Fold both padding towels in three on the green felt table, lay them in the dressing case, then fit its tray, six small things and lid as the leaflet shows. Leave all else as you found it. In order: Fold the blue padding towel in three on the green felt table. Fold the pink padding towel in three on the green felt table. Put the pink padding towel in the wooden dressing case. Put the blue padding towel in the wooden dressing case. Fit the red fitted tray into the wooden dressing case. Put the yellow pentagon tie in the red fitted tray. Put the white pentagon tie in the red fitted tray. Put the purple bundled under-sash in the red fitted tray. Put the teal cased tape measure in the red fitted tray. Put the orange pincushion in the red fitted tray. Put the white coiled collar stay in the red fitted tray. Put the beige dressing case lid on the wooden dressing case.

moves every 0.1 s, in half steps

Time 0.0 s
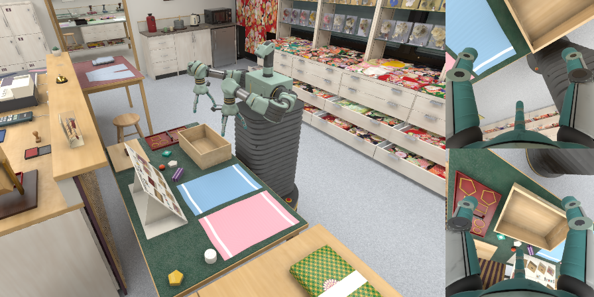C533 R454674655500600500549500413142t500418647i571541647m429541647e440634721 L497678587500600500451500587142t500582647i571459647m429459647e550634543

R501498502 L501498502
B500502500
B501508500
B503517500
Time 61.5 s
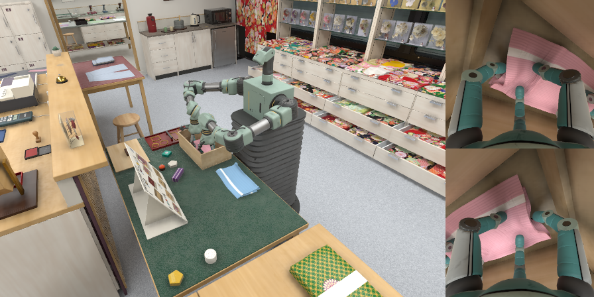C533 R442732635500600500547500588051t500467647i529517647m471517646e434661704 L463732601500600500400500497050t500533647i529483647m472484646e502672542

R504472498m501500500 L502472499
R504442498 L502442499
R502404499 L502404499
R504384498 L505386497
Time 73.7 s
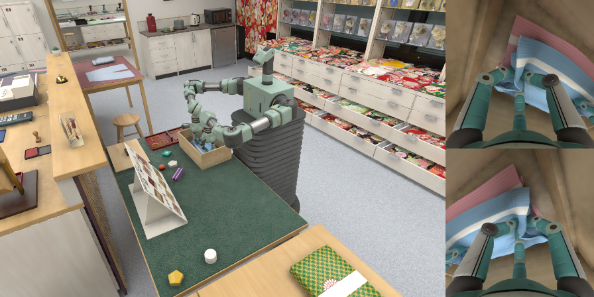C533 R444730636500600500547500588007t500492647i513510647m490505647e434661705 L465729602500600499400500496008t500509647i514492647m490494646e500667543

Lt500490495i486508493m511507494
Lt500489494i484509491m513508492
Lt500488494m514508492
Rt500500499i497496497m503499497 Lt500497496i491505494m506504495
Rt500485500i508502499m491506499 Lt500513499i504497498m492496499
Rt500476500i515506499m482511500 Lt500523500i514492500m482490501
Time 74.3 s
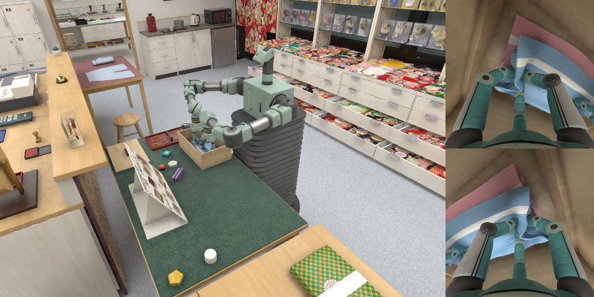C533 R444730636500600500547500588011t500489646i514510647m490505646e434661705 L465729602500600499400500496010t500511645i514492646m489495645e500667543

Rt500476500i515507500m480512501 Lt500524501i515491501m480488502
Rt500486500m486508501 L503498501i514492501m485491502
Rt500495500i505503500m494504500 Lt500506500i506497500m494496500
hold
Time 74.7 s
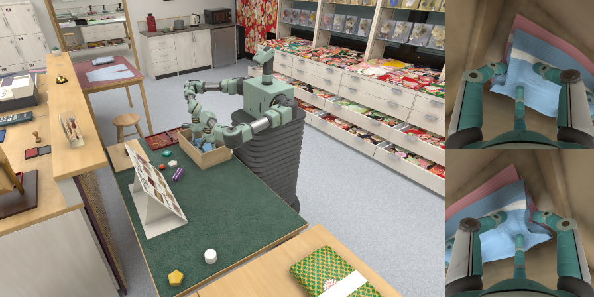C533 R444730636500600500547500588050t500467646i528516647m472516647e434661705 L465730602500600499400500496051t500534646i529483647m471484647e500667543

Lt500499500
Li499500500
hold
Rt500499500
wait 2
R503474501 L504470498e502492495
R503448501 L504440498
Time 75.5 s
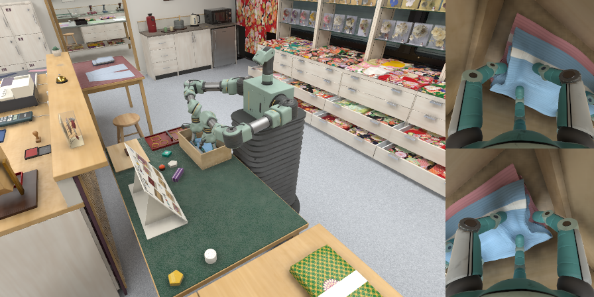C533 R444729636500600500547500588051t500467646i529517646m472517647e434661705 L465729602500600499400500496050t500533646i528483647m472484646e500667543

R504414498 L504404498
R502394499t500501500 L507384496
R487388509500504500500 L522382478
R467398519500510500500 L542396454
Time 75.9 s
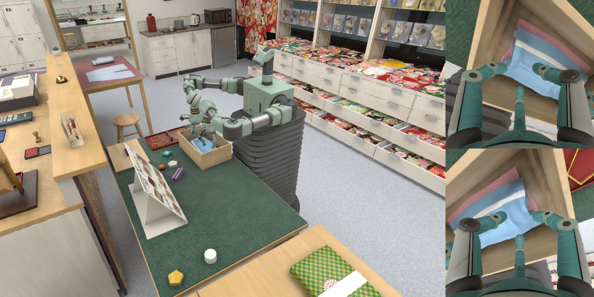C533 R444712637500600499547500588050t500467646i529517646m471517647e434651706 L466710601500600499400500496050t500533646i528483647m471484646e501654541

R439430535500520500500 L563426428
R418462546502528499500 L578454414
R403486556502532499500 L587474405
R396494556501532502500 L588478402
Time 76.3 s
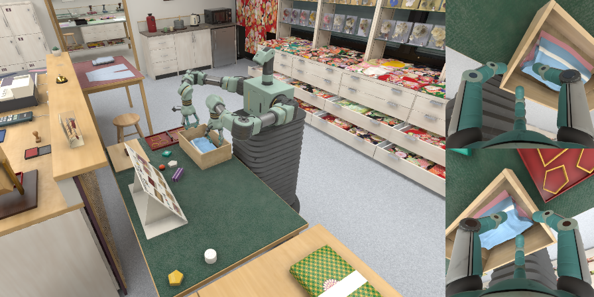C533 R430703644501600500560500580050t500467646i529517646m471517647e437646714 L479700587500600499400500496050t500533646i528483647m471484646e513647527

R396498556501532502500 L588478402
R399500557501532502500 L589478402e611496422
R399504557501532502500 L589480402
R399508557501530502500 L589480402
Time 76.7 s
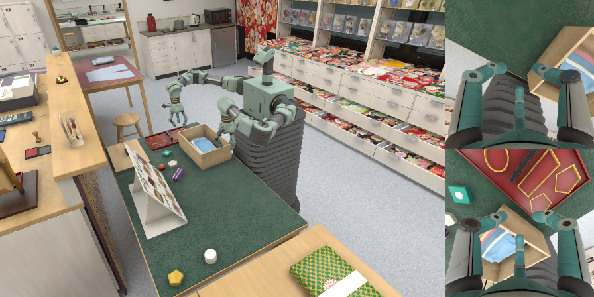C533 R410703655501600500575500566050t500467646i529517646m471517647e439646720 L495696569500600499400500496050t500533646i528483647m471484646e533646512

R405514552501528502500 L588480402
R414520547501526502500 L588478402
R436518537501520502500 L588478402
R456512524501514502500 L588478404
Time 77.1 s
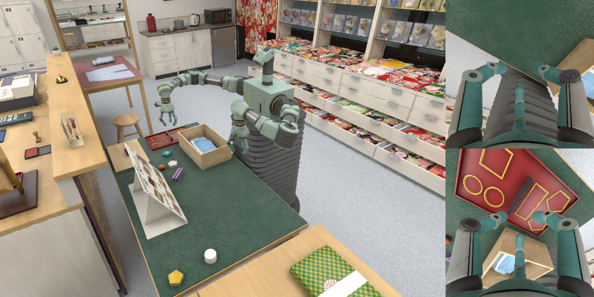C533 R394707664501600500585499553050t500467646i529517646m471517647e438648719 L510693551500600499400500496050t500533646i528483647m471484646e560644503

R481504512 L587478405
L584480409
L568484426
L550488448
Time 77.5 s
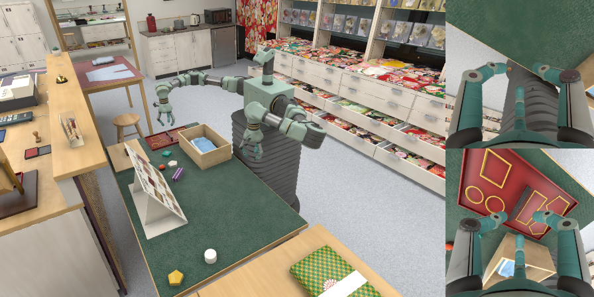C533 R392708665500600500587500550050t500467646i529517646m471517647e438649718 L525689534500600499400500496050t500533646i528483647m471484646e585645501

L525492474
L511496490
hold
R501498502 L501498502500500500500
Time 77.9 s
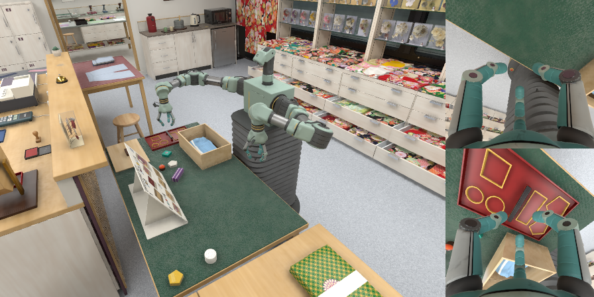C533 R391708665500600500587500550050t500467646i529517646m471517647e438649718 L528689531500600499400500496050t500533646i528483647m471484646e590645502

hold
R503500501
R501514502
R500534500
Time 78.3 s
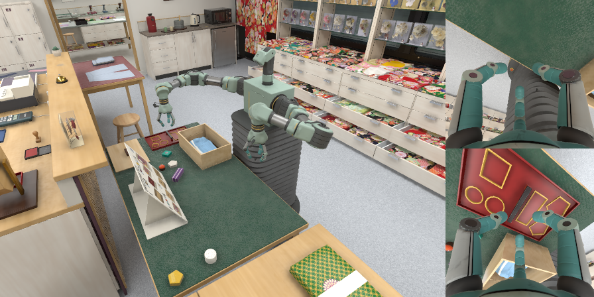C533 R391710665500600500587500550050t500467646i529517646m471517647e438649718 L528689531500600499400500496050t500533646i528483647m471484646e590645502

R498556501
R500570500
R501574502
R501568502498502501500
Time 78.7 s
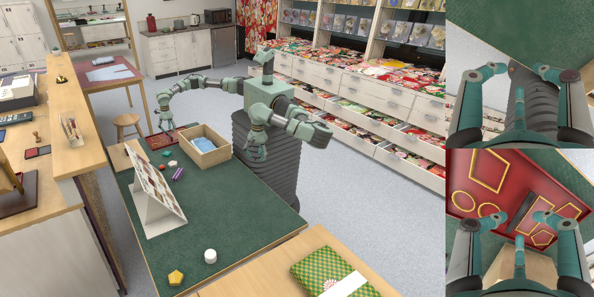C533 R391722665500600500587500550050t500467646i529517646m471517647e438655718 L528689531500600499400500496050t500533646i528483647m471484646e590645502

R501552502
R503538501
R503520501
hold
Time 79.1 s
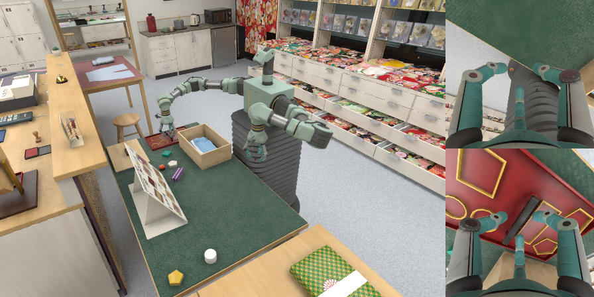C533 R391729665500600500587500549050t500467646i529517646m471517647e438660718 L528689531500600499400500496050t500533646i528483647m471484646e590645502

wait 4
R501496502
hold
hold
hold
Rt500506502i495497501m505497501
hold
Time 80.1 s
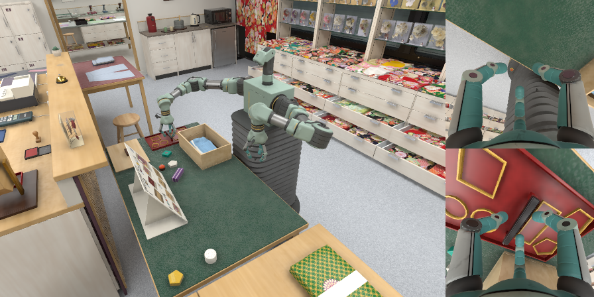C533 R391729665500600500587500549046t500470648i527516647m473516647e438660718 L528689531500600499400500496050t500533646i528483647m471484646e590645502

Rt500507502i495497501m505497501
Rt500508501i495497501m505497501
Rt500509500i494497501m506497501
Rt500511499i494496500m506496500
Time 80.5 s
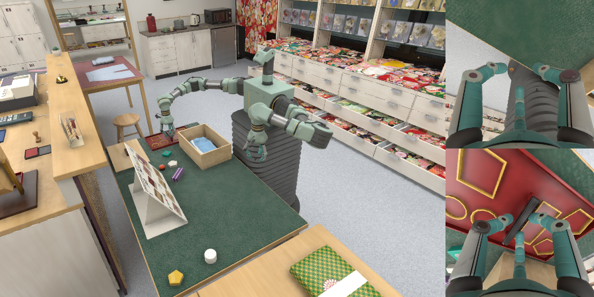C533 R391729665500600500587500549033t500478649i522513648m478513648e438660718 L528689531500600499400500496050t500533646i528483647m471484646e590645502

Rt500512498i493496499m508495499
Rt500512496i493496498m507496498
Rt500514495i492495497m508495497
Rt500515494i493494498m508493497
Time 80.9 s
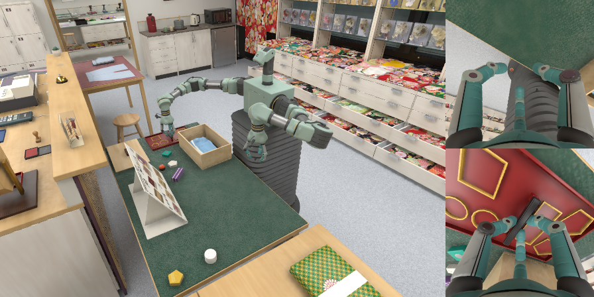C533 R391729665500600500587500549019t500486648i516512648m485512648e438660718 L528689531500600499400500496050t500533646i528483647m471484646e590645502

Rt500513495i495493498m506492497
Ri497492498m504492497
Rm503491498
R501492502i499492499m502492498
R501472502
R501444502
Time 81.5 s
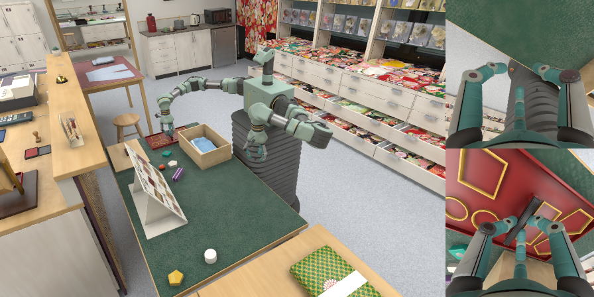C533 R391727665500600500587500549019t500487648i516512649m485512648e438659718 L528689531500600499400500496050t500533646i528483647m471484646e590645502

R502412499
R502390499
R504380498
R506382499
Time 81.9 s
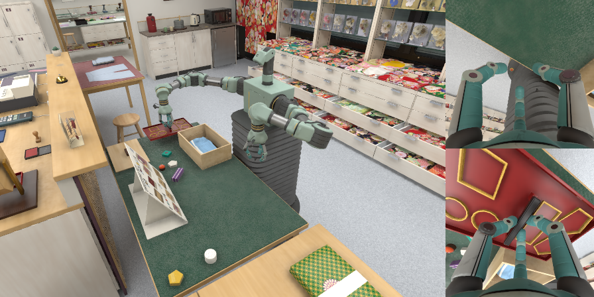C533 R391708665500600499587501549019t500487648i516512649m485512648e438650719 L528689531500600499400500496050t500533646i528483647m471484646e590645502

R518398491500508500500
R530416480500520500500
R546448468500532500500
R558474460502538499500
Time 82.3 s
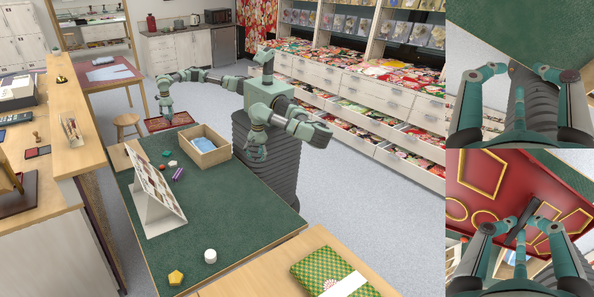C533 R395695662499600499592501540019t500487648i516512649m485512648e439643718 L528689531500600499400500496050t500533646i528483647m471484646e590645502

R564492454502542499500
R566496453500544500500
R564496454500544500500
R565496456499544498500
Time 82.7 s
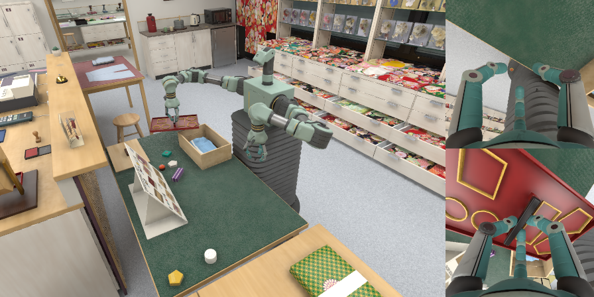C533 R408695653499600500599501511019t500487648i516512649m485512648e438644717 L528689531500600499400500496050t500533646i528483647m471484646e590645502

R567498455499544498500
R567496455497544499500
R564496454500544500500
R564496454500546500500
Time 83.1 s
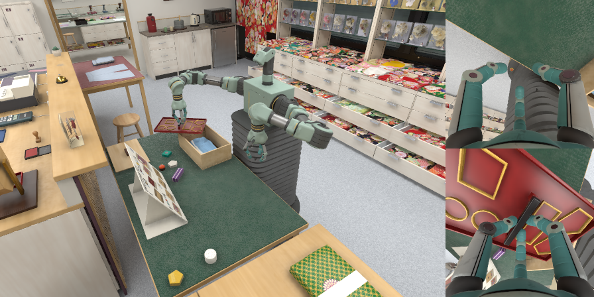C533 R420695644500600500599500483019t500487648i516512649m485512648e437646713 L528689531500600499400500496050t500533646i528483647m471484646e590645502

R564496454500546500500
R565496456499544498500
R565496456499544498500
R565496456500544500500
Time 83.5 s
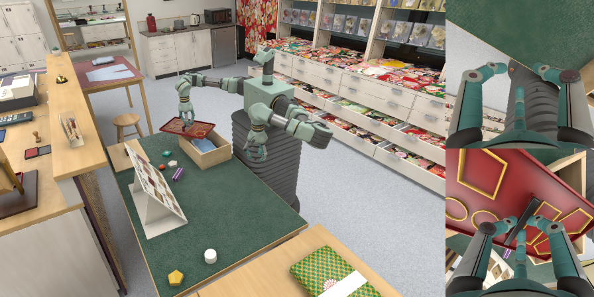C533 R431695636500600500590500456019t500487648i516512649m485512648e435648706 L528689531500600499400500496050t500533646i528483647m471484646e590645502

R565496456500544500500
R564496454500544500500
R565498456499544498500
R563498457500544500500
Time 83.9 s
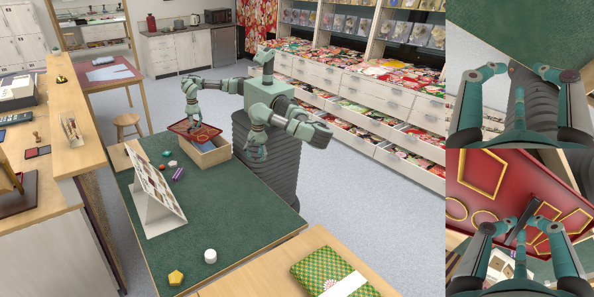C533 R441695628500600500577501436019t500487648i516512649m485512648e433650696 L528689531500600499400500496050t500533646i528483647m471484646e590645502

R562496458500544500500
R560496459500542500500
R548496467497534499500
R536498478497524499500
